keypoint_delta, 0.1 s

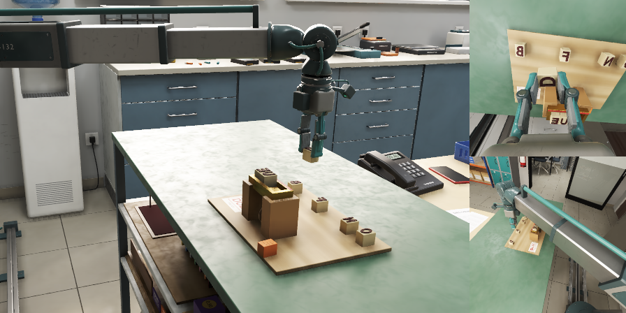R 177 326 1062, 0 100 1, 53 1 -85, 29. Base. Camera 469, 1 31 95, 100 -3 0

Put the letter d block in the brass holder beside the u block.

R468466454494501475505501523
